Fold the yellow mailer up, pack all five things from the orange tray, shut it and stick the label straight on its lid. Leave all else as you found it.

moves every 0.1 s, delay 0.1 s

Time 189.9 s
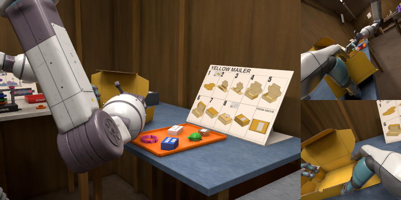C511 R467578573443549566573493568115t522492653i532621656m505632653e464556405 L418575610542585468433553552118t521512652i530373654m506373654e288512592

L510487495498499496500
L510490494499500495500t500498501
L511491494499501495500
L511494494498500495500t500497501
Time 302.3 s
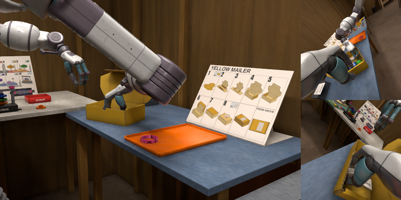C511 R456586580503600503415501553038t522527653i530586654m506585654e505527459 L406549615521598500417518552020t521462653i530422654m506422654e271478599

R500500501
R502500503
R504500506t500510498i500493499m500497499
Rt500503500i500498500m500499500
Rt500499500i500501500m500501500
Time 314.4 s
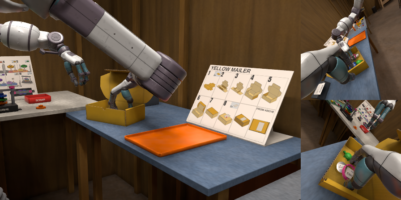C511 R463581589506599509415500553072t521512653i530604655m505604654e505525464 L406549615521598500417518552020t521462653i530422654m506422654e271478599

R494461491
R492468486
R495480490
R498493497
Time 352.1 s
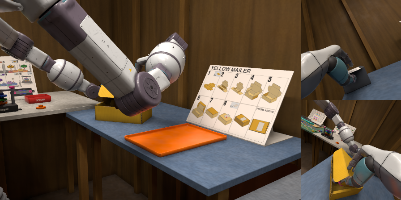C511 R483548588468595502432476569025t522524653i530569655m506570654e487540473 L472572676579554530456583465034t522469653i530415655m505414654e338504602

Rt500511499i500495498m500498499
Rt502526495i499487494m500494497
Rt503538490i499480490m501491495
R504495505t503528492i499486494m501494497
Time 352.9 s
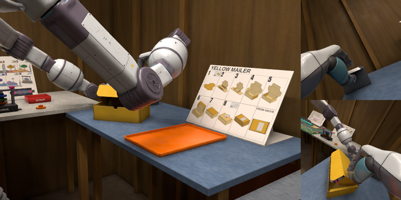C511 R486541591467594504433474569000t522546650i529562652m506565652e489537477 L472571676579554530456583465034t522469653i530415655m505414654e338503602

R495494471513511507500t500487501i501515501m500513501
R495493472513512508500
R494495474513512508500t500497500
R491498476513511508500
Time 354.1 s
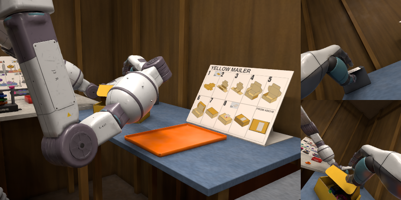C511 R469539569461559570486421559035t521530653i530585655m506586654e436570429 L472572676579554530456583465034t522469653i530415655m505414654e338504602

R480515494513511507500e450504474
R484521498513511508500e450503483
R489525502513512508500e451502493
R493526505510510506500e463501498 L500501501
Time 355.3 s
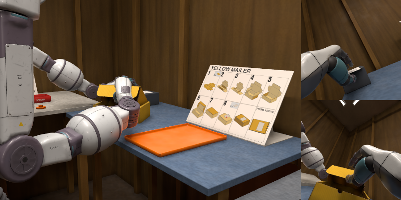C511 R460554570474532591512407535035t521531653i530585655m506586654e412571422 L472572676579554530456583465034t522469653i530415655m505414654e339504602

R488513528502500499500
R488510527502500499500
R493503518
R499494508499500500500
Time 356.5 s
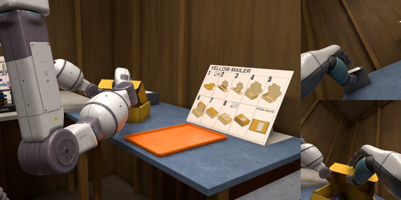C511 R456548587470548582518418555035t521530653i530585655m506586654e436569424 L473572676579554530456583465034t522469653i530415655m505414654e338504602

R499495499489501503500e499500506
R501497500495501501500
hold
hold
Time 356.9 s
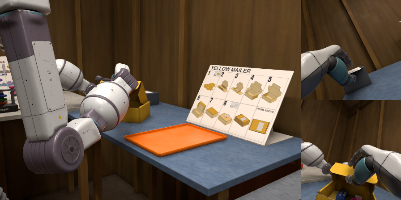C511 R456547586469558576521427565035t521530653i530585655m506586654e436569426 L472571676579554530456583465034t522469653i530415655m505414654e338503602

R500499501501500500500t500499500i500501500m500501500
R499498503503500499500t500496500i500504500m500504500
R499499503503500499500t500492500i500508500m500508500
R500499503503500499500t500489500i500510500m500510500
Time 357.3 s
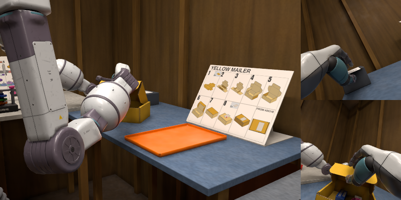C511 R456546587469556577521425563039t521529653i530588655m506588654e437569426 L472572676579554530456583465034t522469653i530415655m505414654e338504602

R500498503503500499500t500488500i500511500m500511500
R500498504503500499500t500488500i500511500m500511500
R501503507t500490500i500510500m500510500
R503508511501500500500
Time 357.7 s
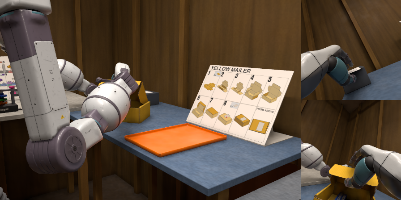C511 R456546588470553579520422560063t521516653i530600655m506600654e438569426 L472572676579554530456583465034t522469653i530415655m505414654e339504602

R504511513
R504510512
R503506507
R501502502
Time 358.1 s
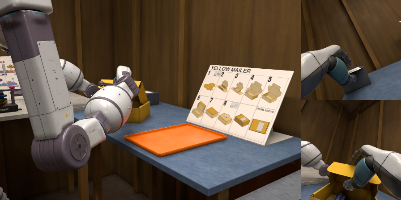C511 R458550593470553580519422559075t521510653i530606655m506606654e440569430 L472572676579554530456583465034t522469653i530415655m505414654e338504602

hold
Rt500504500i500498500m500498500
Rt500507500i500495500m500495500
hold
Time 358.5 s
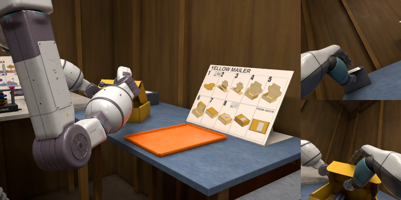C511 R458550593470553580520422559073t521512653i530605655m506605654e440569430 L472572676579554530456583465034t522469653i530415655m505414654e339504602

Rt500505500i500495500m500495500
Rt500503500i500495500m500495500
Ri500498500m500499500
Rt501513498i500491499m500496499
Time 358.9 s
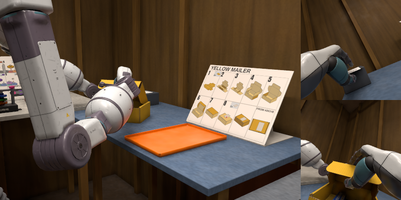C511 R458550593470553580520422559061t521518653i530598655m506599654e440569430 L472572676579554530456583465034t522469653i530415655m505414654e339504602

Rt500501500i500499500m500498500
Rt501509499i500493499m500496499
Rt499494501i500503501m500499501
hold
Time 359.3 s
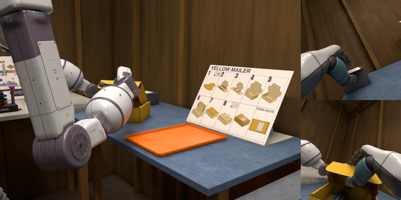C511 R458550593470553580520422559051t522524653i530593654m506597654e440569430 L472572676579554530456583465034t522469653i530415655m505414654e339504602

Rt499493501
Rt500497500
R499500500499500500500t501500500
R498500496493499502500t500501500
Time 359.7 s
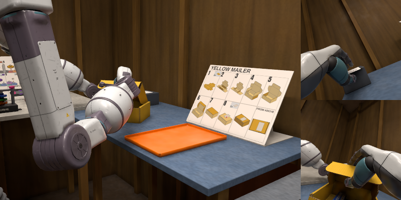C511 R458550593470553579520422559059t521518653i530597655m506597655e440569431 L472572676579554530456583465034t522469653i530415655m505414654e339504602

R497500492487499504500t500501500
R497500490486500505500
R497501489487501504500e498501501
R496501490486500504500m500499499e510498499
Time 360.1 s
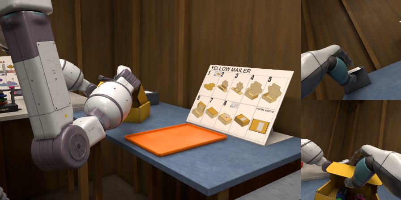C511 R456550590466562571523432570058t521519653i530597655m506598655e438569432 L472572676579554530456583465034t522469653i530415655m505414654e339504602

R497502491484500505500e511498504
R498503492483500505500e506499511
R498505493483500505500
R499504495483500505500m500497500
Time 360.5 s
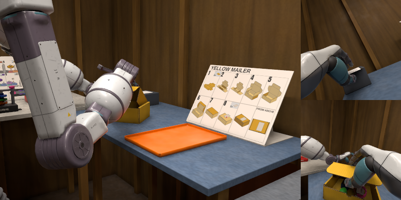C511 R455553585461575553528454585059t521518653i530597655m506599654e441569435 L472572676579554530456583465034t522469653i530415655m505414654e338504602

R500503497483500505500
R500502499483500505500t501502500
R500502499484500504500m500496499
R500501500490500503500t501503499
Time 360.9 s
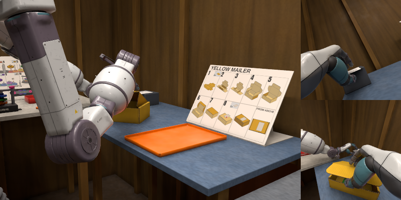C511 R454554583456582537530475592060t521517653i530597655m506599655e445568441 L472571676579554530456583465034t522469653i530415655m505414654e338504602

Rt501504499m499495499
Rm499495499
hold
Rt500503500m500495499
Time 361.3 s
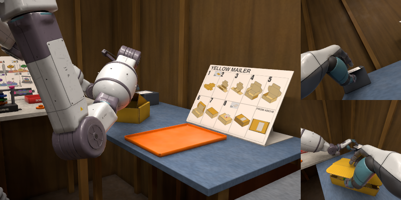C511 R454554583454584530531484594059t522518653i530597655m506598654e448567444 L472572676579554530456583465034t522469653i530415655m505414654e338504602

R501501500
Rm500495500
Rt500503501
hold
hold
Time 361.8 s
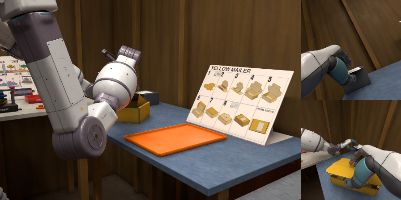C511 R454554583454584530531483594059t522518653i530597655m506597655e448567444 L472572676579554530456583465034t522469653i530415655m505414654e338504602

R500501499504499499500t500505500
R499501498508499497500
R499501497510500497500
R499501496511500497500m500498499
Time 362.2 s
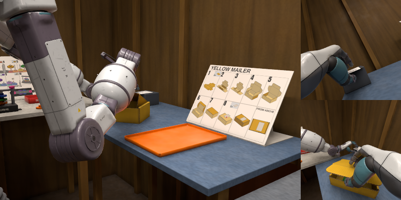C511 R454554582456582537529474592055t522521654i530597655m506595655e446568439 L472572676579554530456583465034t522469653i530415655m505414654e338504602

R499501497511500497500m500499499
R500502499512500496500t499501499
R500503500512500496500t499500500e488502483
R500503500512500497500t499499499m500501500
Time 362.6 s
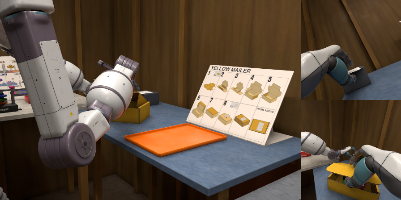C511 R454555582461578549527459587053t521522653i530597655m506595654e443568433 L472572676579554530456583465034t522469653i530415655m505414654e338504602

R499503500512500497500t500498500
R499503500512500497500t500498500m500502501
R500503501512500497500t500498500
R500503501512500497500
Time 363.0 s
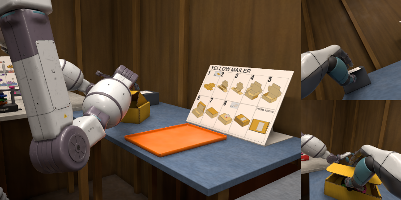C511 R454555583465568564524441577056t521520653i530597655m506596654e440568425 L472572676579554530456583465034t522469653i530415655m505414654e338504602

R500503501511500497500
R500502502511500497500e510496488
R500502502511500497500
R501503502510500497500
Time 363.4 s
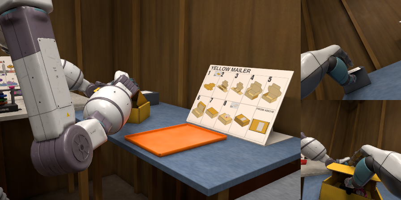C511 R455556584468559574521428566057t521519653i530597655m506597655e445566419 L472572676579554530456583465034t522469653i530415655m505414654e338504602

R501502501506500498500
hold
hold
hold
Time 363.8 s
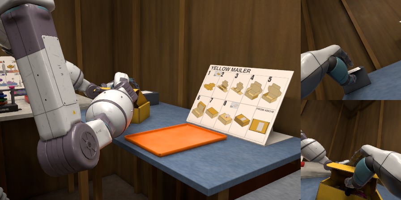C511 R455556584469555577520424562057t521519653i530597655m506597655e448565418 L472572676579554530456583465034t522469653i530415655m505414654e338504602

hold
R499493489 L491500493
R498486479499499499500 L482499486
R495480477495497497500 L476497482
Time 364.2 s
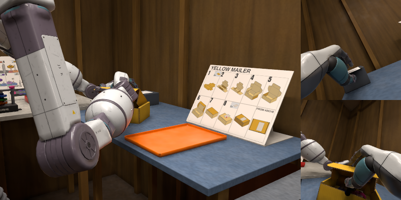C511 R455554582469556577520424563057t521519653i530597655m506597655e448565416 L470572674578554530456583465034t522469653i530415655m505414654e336504603

R493476482490496495500 L478495481501502500500t500498500i500502500m500501500e469494504
R493475486488496494500 L482499480501508502500t500495500i500506500m500505500e478485507
R496475492488496494500 L487500479502514505500e488476510
R499475503488496494500 L489500477502517507500t500496500i500506500m500505500
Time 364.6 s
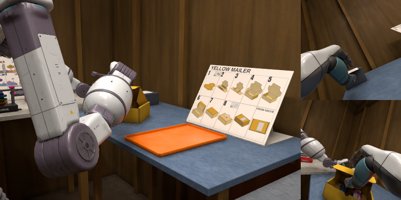C511 R452544573470570565509434575057t521519653i530597655m506597655e450564415 L460571664579556523450582472026t522466653i530420655m505418654e321498606

R502475514488496493500 L490498477502518507500t500497500i500506500m500505500
R503478523488496493500e530495552 L489501476502519508500t499497500i500506500m500505500
R505482528488496494500e531492556 L489501477502519508500t499497500i500506500m500505500
R505490530488496494500e531488554 L489499477502519508500t500496500i500506500m500505500
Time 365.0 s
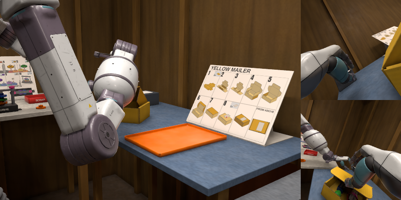C511 R453536580474581552500446584057t521519653i530597655m506597655e458563429 L456570654577563508438578487017t521463653i529426655m505423654e320490609

R505498528489496494500e527486547 L490500476502519508500t500496500i500506500m500505500
R503500517493497496500e515490528 L495501475502518508500t500496500i500506499m500505500e512480505
L500503475502518508500t500496500i500506499m500505500e517487503
R500500499 L508507477502519508500t500496500i500504500m500505500e527495501
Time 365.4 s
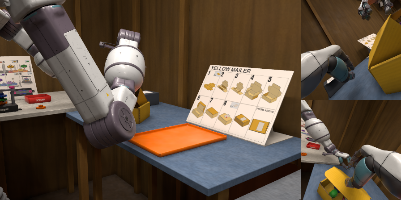C511 R455535589477589539492458590057t521519653i530597655m506597655e469558448 L453572642569572489429570510005t521457653i529434654m505430655e324478612

L516510480503518508500t500496500m500505500e533503499
L521514481502516507500t500496500m500504500e535508496
L520513484501512505500t500496500e534506495
R500500501 L512508490501507503500t500496500
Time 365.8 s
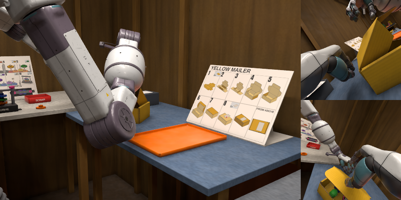C511 R455535588477589540492458590057t521519653i530597655m506597655e469558448 L460577633558578477428563529000t522453653i529435655m505435655e338481611

Lt500495500
Lt501492498i500506498m501503499
Lt502481493i500514494m501507497
Lt503477490i499517492m501508496
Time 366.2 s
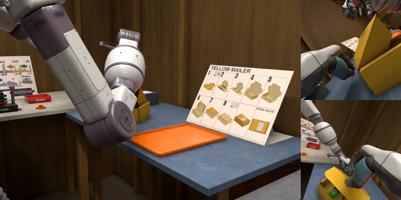C511 R455535588477589540492458590057t521519653i530597655m506597655e469558448 L460577632557579477428562531000t522449653i530436655m506438654e340481610

Lt504471486i499521490m501508495
R501501500 L501501499t504469485i498522489m501508495
Lt505469485i500524489
Lm500508496
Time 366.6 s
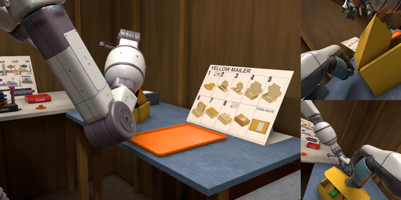C511 R455535589477589540492458590057t521519653i530597655m506597655e469558448 L461578632557579476428562531000t520447652i529436655m507440652e340481610

Li499523489
hold
Lt505470485
Lt505471486i499522489m500507496
hold
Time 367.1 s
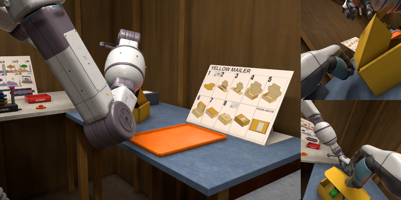C511 R455535589477589540492458590057t521519653i530597655m506597655e469558448 L461578632557579477428562531000t520447652i529436655m506440652e340481610

Li499522489
Lt505472487i497520490m501506497
R500509500 L500500499
R500522498 L499500496
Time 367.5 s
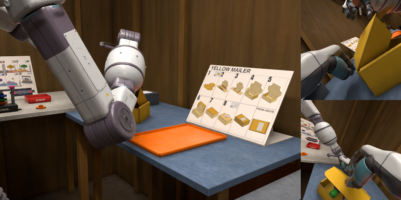C511 R455536589477589540492458590057t521519653i530597655m506597655e468558447 L461577632557579477428562531000t521446652i532437654m505440652e340481610

R500528497 L498500494t504473487
R500522497 L498499494
R500518498 L498499497
R500518499 L499501498
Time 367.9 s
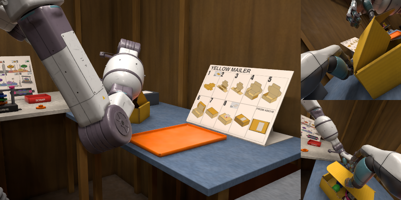C511 R455545587477589540492458590057t521519653i530597655m506597655e466560443 L460577630557579477428562531000t521446652i532437654m505441652e338480611

R500520501 L500501499
R501519503t501501501
R502516505
R502513506
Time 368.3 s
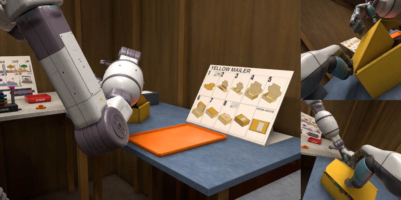C511 R455553588477589540492458590058t522519653i530597655m506597655e465561440 L460577630557579477428562531000t521446652i532437654m505441652e338480611

R502511507
R502508508
R502505506
R501502503t499503499
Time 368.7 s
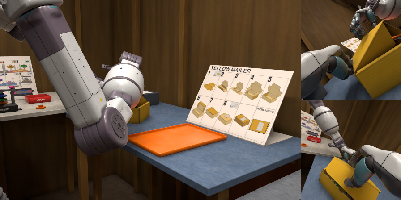C511 R456558591477589540492458590058t522518654i530597655m506597655e464561441 L460577630557579476428562531000t521446652i532437654m505441652e338480611

hold
hold
hold
hold
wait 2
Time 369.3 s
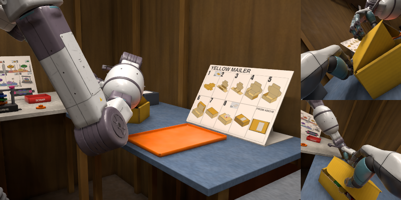C511 R456558591477589540492458590057t522520653i530597655m506597655e464561442 L460577630557579476428562531000t521446652i532437654m505441652e338480611

R500505500498500500500e497501503
R499510500496499499500
R499512500497499499500
R500512499498500500500
R500512499499500500500
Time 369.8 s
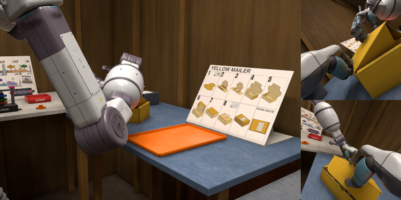C511 R456562591477591536491462592056t522520653i530597655m506597655e463561442 L460577630557579476428562531000t521446652i532437654m505441652e338480611

R499509500
R500505500t499501500
R500502500
Rm500499500
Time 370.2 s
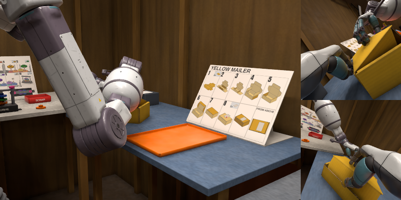C511 R456565591478591535491462592057t521520653i530597655m506597655e463561441 L460577629557579476428562531000t521446652i532437654m505441652e338480611

R500501500
hold
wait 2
R500500499495499498500
R500499498491499496500t499500500i500501500m500500499
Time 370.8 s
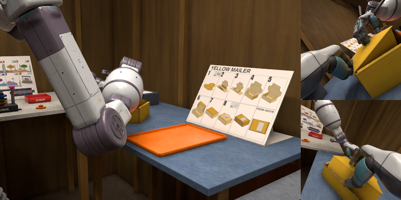C511 R456565590478591535491463592057t521519653i530597655m506597655e464561442 L460577629557579476428562531000t521446652i532437654m505441652e338480611

R501498498490499494500t499496500i500505499m500504499
R500498497490498495500t500494500m500506499
R500498497491498495500m500505500
R501499498491499495500t501497500i500502500
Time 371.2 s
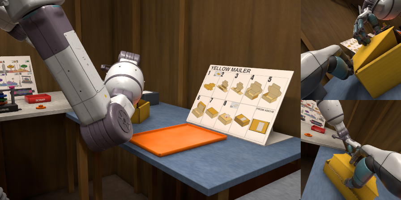C511 R456565589484597521487477596065t520516653i530601654m506602654e469558448 L460578629557579476428562531000t521446652i532437654m505441652e338480611

R502500499491499495500m500500501
R502500499491499495500
R501502496488499493500
R500503494486500491500m500497500
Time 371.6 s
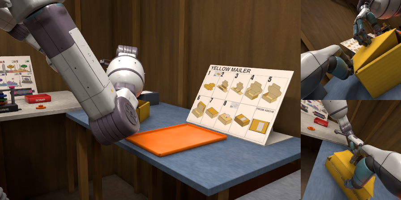C511 R457565587492599508484491598069t521514653i530602654m506605655e473555455 L460578629557579477428562531000t521446652i532437654m505441652e338480611

R499504493487500492500
R499506494489500495500
R499507496493500498500
R499508498i500499500
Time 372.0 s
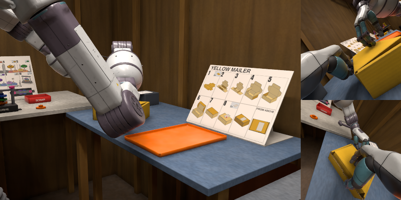C511 R457567584502600490484510598068t521514653i530603654m506602655e476552460 L460578629557579476428562531000t521446652i533437654m505441652e338480611

R499509498m500501500
R499508498i500498500
R500506499
hold
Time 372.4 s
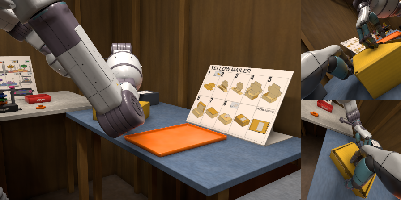C511 R457569583502600490484510598068t521514653i530603654m506602654e475553459 L460577629557579477428562531000t521446652i532437654m505441652e338480611

Ri500498501
hold
hold
hold
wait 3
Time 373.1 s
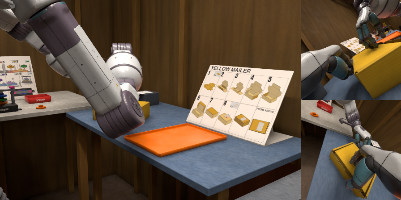C511 R457569584501600491484509598068t521514653i530602655m506602655e475553459 L460578629557579476428562531000t521446652i532437654m505441652e338480611

hold
R500503499
R500500499
R500498499i500499500
R500496500
R500494500
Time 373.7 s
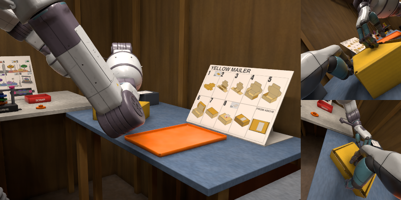C511 R457568583502599490484510598068t521514653i530601655m506602655e475553460 L460578629557579476428562531000t521446652i532437654m505441652e338480611

R499493500i500501500
R500494500
R500495500
R500497500
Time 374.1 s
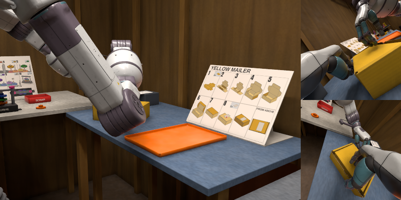C511 R457566583502599489484511598068t521514653i530602655m506603655e476552461 L460577629557579477428562531000t521446652i533437654m505441652e338480611

hold
hold
hold
hold
hold
hold
R499500500
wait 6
R501487499500498501500t500501500i500499500m500499500 L499498507
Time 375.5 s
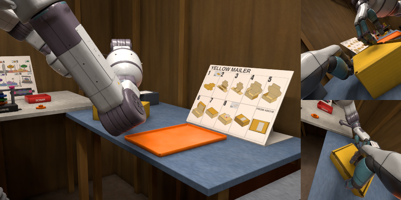C511 R457565583502599489484511598068t521514653i530602655m506603655e476552461 L460577629557579477428562531000t521446652i533437654m505441652e338480611

R502474501500495502500t500505500i500496500m500495500 L497496515500499500500t504474488i496519491m501505497
R510473507502491504500e510490513 L491491517499493497500t503485493i497511494m501498499
R518481513503487506500t500505500i500495500m500495500e511489513 L484489516497486495500t501507500i498489501m500487501
R523487516503485507500t500504500i500495500m500495500 L479487516497482493500t501521502i499480501m500474504
